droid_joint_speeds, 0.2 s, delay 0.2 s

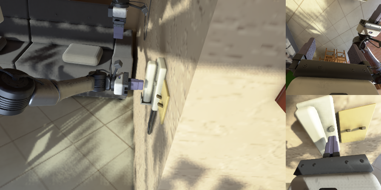R joints 66 29 -93 81 -31 -57 -70, 725 -152 1281, 100 0 0, 0 -100 0, 0. L joints 91 10 -78 65 86 -102 55, 621 22 1432, 0 0 -100, 0 -100 0, 94. Torso joints 669. Camera 653 -859 1773, 10 79 -61, 99 -3 12

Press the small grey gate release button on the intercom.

[-0.11, 0.21, -0.01, 0.45, -0.07, -0.25, -0.09, 0.57, 0.00, 0.00, 0.00, -0.01, 0.00, 0.00, 0.00, 0.00, 0.000]
